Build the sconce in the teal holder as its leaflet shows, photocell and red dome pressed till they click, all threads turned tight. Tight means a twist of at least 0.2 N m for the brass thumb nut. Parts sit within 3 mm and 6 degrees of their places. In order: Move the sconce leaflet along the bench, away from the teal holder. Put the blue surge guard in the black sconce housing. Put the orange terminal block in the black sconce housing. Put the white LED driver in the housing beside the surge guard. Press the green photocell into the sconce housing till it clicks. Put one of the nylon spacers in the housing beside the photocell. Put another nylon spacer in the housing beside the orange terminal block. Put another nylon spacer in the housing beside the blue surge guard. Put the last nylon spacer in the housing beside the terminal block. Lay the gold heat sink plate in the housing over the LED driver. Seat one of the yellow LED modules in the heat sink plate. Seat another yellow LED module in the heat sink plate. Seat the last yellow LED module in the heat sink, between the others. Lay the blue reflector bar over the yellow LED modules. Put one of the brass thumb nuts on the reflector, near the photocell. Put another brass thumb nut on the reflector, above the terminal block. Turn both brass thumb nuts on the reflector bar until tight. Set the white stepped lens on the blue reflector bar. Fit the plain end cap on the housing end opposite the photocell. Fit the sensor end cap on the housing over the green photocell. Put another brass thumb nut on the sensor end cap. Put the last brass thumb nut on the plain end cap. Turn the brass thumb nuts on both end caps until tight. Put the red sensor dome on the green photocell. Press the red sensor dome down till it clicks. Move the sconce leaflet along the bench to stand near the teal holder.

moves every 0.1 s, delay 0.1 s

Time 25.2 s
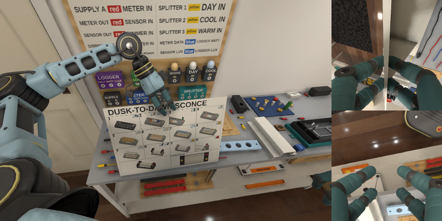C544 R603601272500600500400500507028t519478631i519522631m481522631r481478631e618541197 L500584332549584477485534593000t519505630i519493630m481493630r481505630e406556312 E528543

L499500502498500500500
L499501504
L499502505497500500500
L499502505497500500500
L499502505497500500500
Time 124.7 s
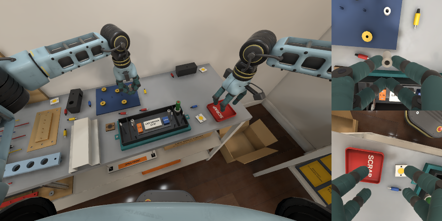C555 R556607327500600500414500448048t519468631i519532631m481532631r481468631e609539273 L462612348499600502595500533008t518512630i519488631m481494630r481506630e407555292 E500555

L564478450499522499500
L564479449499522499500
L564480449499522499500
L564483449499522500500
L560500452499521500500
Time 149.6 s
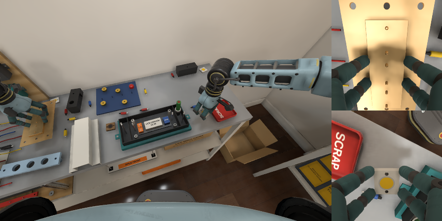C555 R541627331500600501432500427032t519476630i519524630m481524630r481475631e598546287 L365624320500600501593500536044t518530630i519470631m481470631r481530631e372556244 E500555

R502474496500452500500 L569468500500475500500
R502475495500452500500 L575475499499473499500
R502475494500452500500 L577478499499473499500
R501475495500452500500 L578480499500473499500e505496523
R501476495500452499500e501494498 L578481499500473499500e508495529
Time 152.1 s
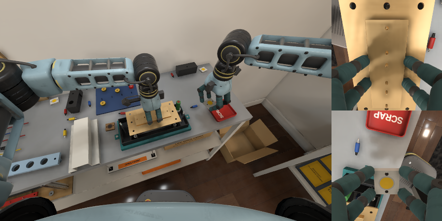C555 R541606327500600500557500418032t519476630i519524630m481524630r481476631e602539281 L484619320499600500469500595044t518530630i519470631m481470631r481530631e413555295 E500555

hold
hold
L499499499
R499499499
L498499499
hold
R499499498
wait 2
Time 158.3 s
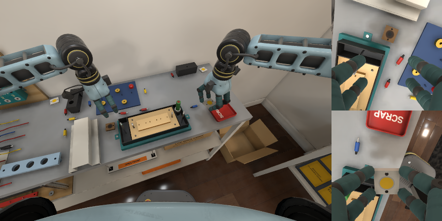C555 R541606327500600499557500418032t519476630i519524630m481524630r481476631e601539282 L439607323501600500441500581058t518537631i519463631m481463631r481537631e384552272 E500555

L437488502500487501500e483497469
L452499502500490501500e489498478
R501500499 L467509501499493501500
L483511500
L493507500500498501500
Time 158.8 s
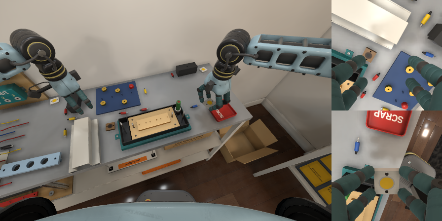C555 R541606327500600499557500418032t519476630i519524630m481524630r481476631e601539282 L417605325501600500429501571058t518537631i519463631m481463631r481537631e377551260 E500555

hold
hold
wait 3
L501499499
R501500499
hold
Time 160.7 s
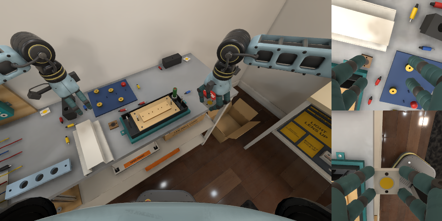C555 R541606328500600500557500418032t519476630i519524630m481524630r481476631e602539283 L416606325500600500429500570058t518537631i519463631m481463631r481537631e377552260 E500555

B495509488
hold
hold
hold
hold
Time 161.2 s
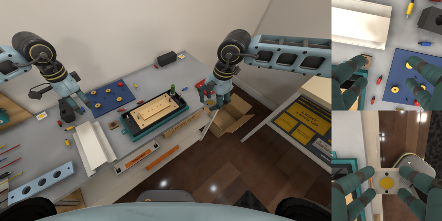C555 R541607327500600499557500418032t519476630i519524630m481524630r481476631e601539282 L416606325500600500429500570058t518537631i519463631m481463631r481537631e376551259 E500555

hold
R500499499
hold
hold
hold
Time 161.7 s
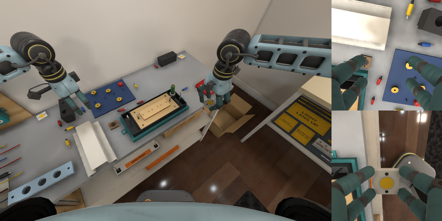C555 R541606327500600499557500418032t519476630i519524630m481524630r481476631e602539282 L416606325500600500429500570058t518537631i519463631m481463631r481537631e376551259 E500555

hold
R485497504 L486499500t500507500i500493500m500493500r500507500
R469494511 L471499501t500519500i500481500m500481500r500519500
R450491518 L455500502t500521500i500479500m500479500r500521500
R438489522 L444500503t500514500
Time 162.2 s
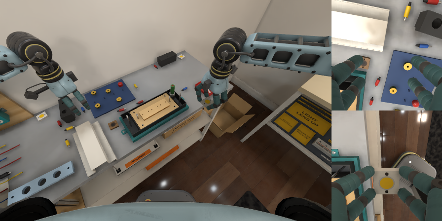C555 R537606329500600499557499418032t519476630i519524630m481524630r481476631e598539285 L412606325500600500429500570072t518545631i519456631m481456631r481544631e375552258 E500555

R430488525501500500500 L436500503
R426490526 L431499504r500503500
R427502525 L429499504
R433518523 L428499504
R451538517 L429502504
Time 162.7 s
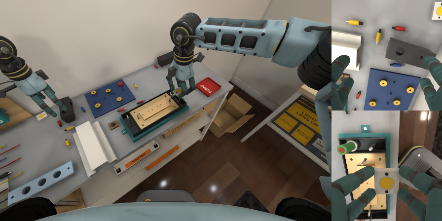C555 R509602340501600499557498418032t519476630i519524630m481524630r481476631e571539297 L386606327501600500429501570102t518559631i519441631m481441631r481559631e374552251 E500555

R471551510 L431508503
R488552504 L440522503
R497545501 L451536502
R501528499502500501500 L468547501
R501514499 L482550500e505510512
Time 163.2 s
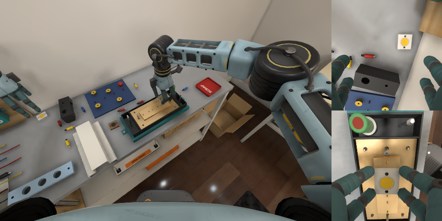C555 R495621344500600499557499418032t519476630i519524630m481524630r481476631e556550300 L358613329502600499429502570102t518559631i519441631m481441631r481559631e375554254 E500555

L494545500e505508510
L499537499
L501523499501499501500
hold
L501503499
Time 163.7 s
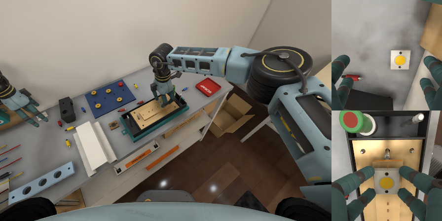C555 R495625344500600500557500418032t519476630i519524630m481524630r481476631e556552300 L353632329501600500429501570102t518559631i519441631m481441631r481559631e376558258 E500555

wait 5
L502498499
hold
hold
hold
L502504499
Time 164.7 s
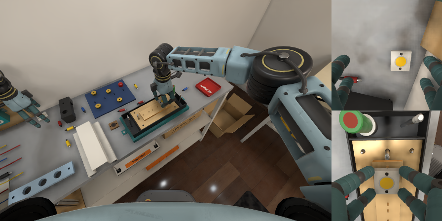C555 R495625345500600500557500418032t519476630i519524630m481524630r481476631e556552300 L353632329500600500428500570102t518559631i519441631m481441631r481559631e376558258 E500555

L502511498
L502516498
L502518498
L502516499
L502512499
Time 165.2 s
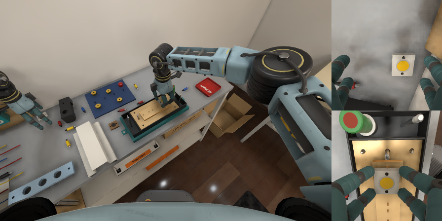C555 R495625345500600500557500418032t519476630i519524630m481524630r481476631e556552300 L354637329500600500428500569102t518559631i519441631m481441631r481559631e377560259 E500555

L501507499
hold
hold
hold
Lt500494500i500506500m500506500r500494500
Lt500488500i500512500m500512500r500488500
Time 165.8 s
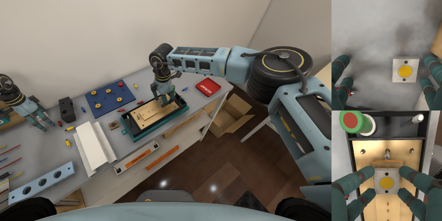C555 R495625345500600500557500418032t519476630i519524630m481524630r481476631e556552300 L354641329500600500428500570102t518559631i519441631m481441631r481559631e377561260 E500555

Lt500488500i500512500m500512500r500488500
L501499498t500488500i500512500m500512500r500488500
Lt500488500i500512500m500512500r500488500
Lt500488500i500512500m500512500r500488500
Lt500488500i500512500m500512500r500488500
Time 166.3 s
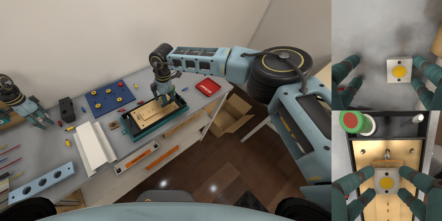C555 R495625345500600500557500418032t519476630i519524630m481524630r481476631e556552300 L354641329500600500428500570068t518541631i519457631m481457631r481543631e377561259 E500555

Lt500495500i500511500m500511500r500489500
Lt500495500i500505500m500505500r500495500
Lt500499500i500501500m500501500
Lt500495499i500505499m500505499r500495499
Lt500499500i500501500m500501500r500499500
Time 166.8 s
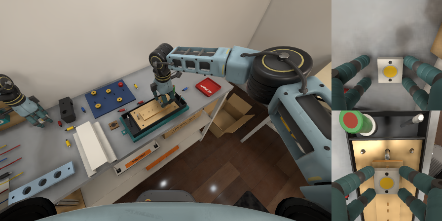C555 R495625345500600500557500418032t519476630i519524630m481524630r481476631e556552300 L354641329500600500428500570045t518530631i519469631m481469631r481531631e377561259 E500555

Lt500496499i500506499m500506499r500494499
Lt500495500i500508499m500508499r500492499
Lt500500501i500500501m500500501r500499500
Lt500502501i500497501m500497501r500503501
hold
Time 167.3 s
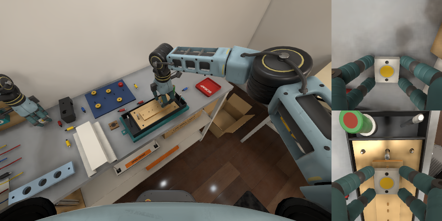C555 R495625345500600500557500418032t519476630i519524630m481524630r481476631e556552300 L354641329500600500428500570035t518526631i519475631m481475631r481525631e377561259 E500555

Lm500498500r500502500
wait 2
L501501499
L501503499
hold
L501502499
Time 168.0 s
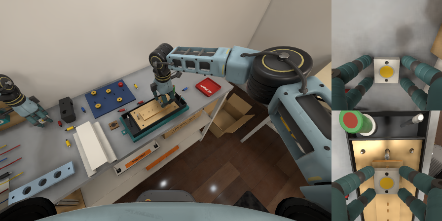C555 R495625345500600500557500418032t519476630i519524630m481524630r481476631e555552300 L354641329500600500428500569040t518528631i519472631m481471631r481528631e377561260 E500555

Lt500501500
hold
hold
Lt500495500i500505500m500505500r500495500
hold
Lm500505500
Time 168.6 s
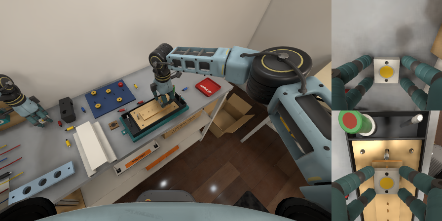C555 R495625345500600500557500418032t519476630i519524630m481524630r481476631e555552300 L353641329500600500428500570040t518528631i519472631m481472631r481528631e377561260 E500555

Lt500495500i500505500m500505500r500495500
Lt500499500i500502500m500502500r500499500
Lt500496498i500507498m500507498r500494498
Lt500495499i500509498m500509498r500493498
Lt500495499i500508498m500508498
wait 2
R505487497500503500500 L501489499
R511475495500508500500 L503474499500501500500
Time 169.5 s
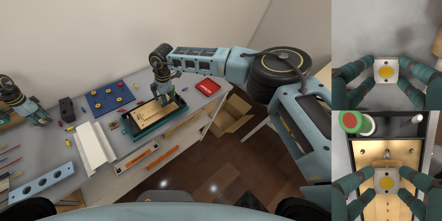C555 R495625345500600500557500418032t519476630i519524630m481524630r481476631e555552300 L353641329500600500428500570032t518523631i519475631m481475631r481524631e377561260 E500555

R526469489500519500500 L508458499500503500500
R541473483500530501500e543474494 L517448497500506500500
R554479477500540500500e553475489 L535448497500513500500
R561483475499545500500 L553454498500520500500
R563485474498548500500 L568466498500527500500
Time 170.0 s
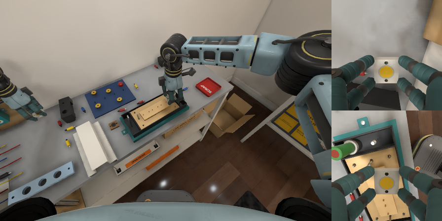C555 R507615340500600501530501405032t519476630i519524630m481524630r481476631e570542298 L359626329500600500433500574032t518523631i519475631m481475631r481524631e375556254 E500555

R562486475498548500500 L577478497499530500500
R558487476498545500500 L581485497499532499500e501495506
R553488478499540500500 L583488496499533499500e503496512
R545490481499534500500 L583488496499533499500e505496518
R536492484499527500500 L583488496499533499500e509497524
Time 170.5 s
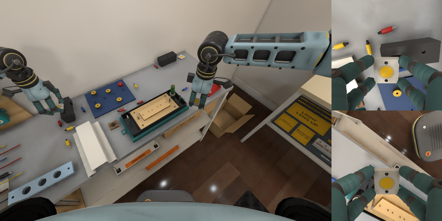C555 R531609330499600501465501406032t519476630i519524630m481524630r481476631e593536287 L389615328499600500470499595032t518523631i519475631m481475631r481524631e374554253 E500555

R523495490498518499500 L583488497499533499500e513497529
L583489497499533499500e517495535
R504500498499503499500 L583489497500533499500
R501500499 L582489497500533499500
L577489496500531499500
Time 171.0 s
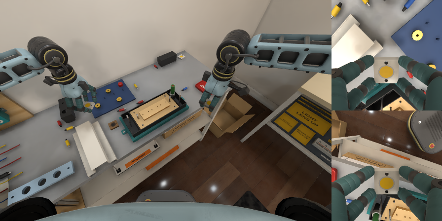C555 R540606327500600500442500418032t519476630i519524630m481524630r481476631e601535282 L424610327499600500517500598032t518523631i519475631m481475631r481524631e379552265 E500555

L571490496500528499500
L560492496500523499500
L547494497500519499500
L529496498
L514498499500506499500
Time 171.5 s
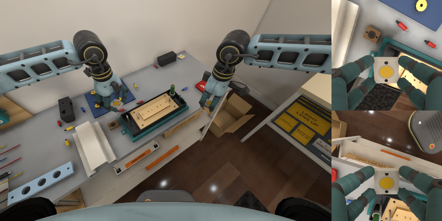C555 R540607326500600500442500418032t519476630i519524630m481524630r481476631e600535281 L452607326499600500554500584032t518523631i519475631m481475631r481524631e391551280 E500555

hold
hold
hold
hold
hold
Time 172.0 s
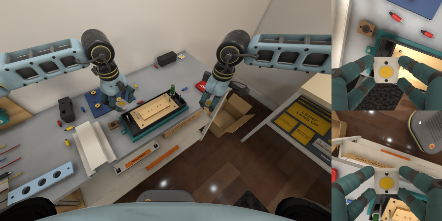C555 R540607326500600500442500418032t519476630i519524630m481524630r481476631e600535281 L455606326500600500558500581032t518523631i519475631m481475631r481524631e393551282 E500555

hold
L499500498
hold
L499500499
hold
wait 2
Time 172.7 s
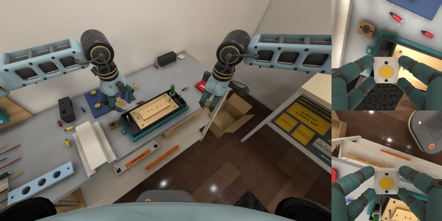C555 R540607326500600500442500418032t519476630i519524630m481524630r481476631e600535281 L455606326500600500558500581032t518523631i519475631m481475631r481524631e392551282 E500555

hold
B500497504
B500491512
B500483521
B501476529
B501470537
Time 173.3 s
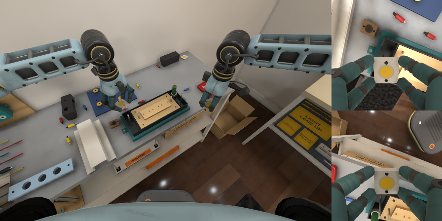C555 R541606326500600500442500418032t519476630i519524630m481524630r481476631e601535280 L456607326500600500558500582032t518523631i519475631m481475631r481524631e393551283 E500555

B501463545
B501457552
B502452559
B503448566
B504444571
